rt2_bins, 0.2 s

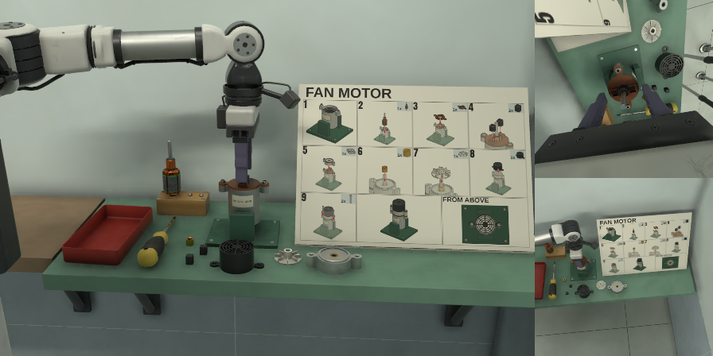R 696 -326 131, -1 1 -100, -100 1 1, 62. Camera -285 -422 472, 94 5 -34, 6 -100 0

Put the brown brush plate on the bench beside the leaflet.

0 128 127 120 128 129 129 120
